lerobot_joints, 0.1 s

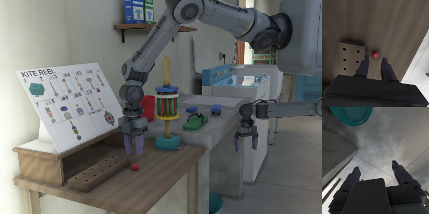R joints 9 -7 -40 76 -2 -87 42, 388 52 598, 0 0 -100, 0 -100 0, 94. L joints 41 115 -94 95 -39 14 -148, 112 708 773, 0 0 -100, -71 -71 1, 35. Torso joints 338. Base. Camera -897 925 1147, 93 -30 -21, -31 -95 -3
{"right_j1.pos": 9.0, "right_j2.pos": -7.4, "right_j3.pos": -39.7, "right_j4.pos": 75.7, "right_j5.pos": -1.8, "right_j6.pos": -87.4, "right_j7.pos": 42.1, "right_grip.pos": 100, "left_j1.pos": 40.7, "left_j2.pos": 114.5, "left_j3.pos": -93.7, "left_j4.pos": 95.3, "left_j5.pos": -38.9, "left_j6.pos": 14.4, "left_j7.pos": -148.1, "left_grip.pos": 37, "t1.pos": 337.6, "forward.pos": 0.0, "left.pos": 0.0, "turn_left.pos": 0.0}

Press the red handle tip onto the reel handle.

{"right_j1.pos": 9.0, "right_j2.pos": -7.4, "right_j3.pos": -39.8, "right_j4.pos": 75.7, "right_j5.pos": -1.8, "right_j6.pos": -87.4, "right_j7.pos": 42.1, "right_grip.pos": 100, "left_j1.pos": 40.5, "left_j2.pos": 111.9, "left_j3.pos": -96.8, "left_j4.pos": 93.0, "left_j5.pos": -35.5, "left_j6.pos": 13.9, "left_j7.pos": -147.3, "left_grip.pos": 37, "t1.pos": 337.7, "forward.pos": -0.2, "left.pos": 0.0, "turn_left.pos": 0.0}
